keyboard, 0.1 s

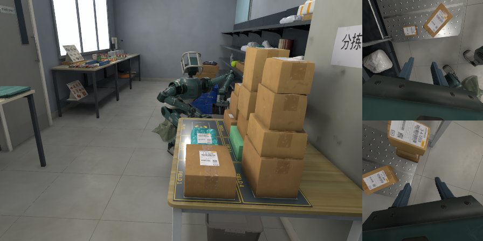R 108 837 2005, -5 93 -36, -86 -22 -46, 62. L 428 697 2198, 9 100 -2, -92 9 38, 44. Base. Camera 1307, 1 34 94, 100 -3 0

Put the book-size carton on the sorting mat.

B 7 10 -2.3
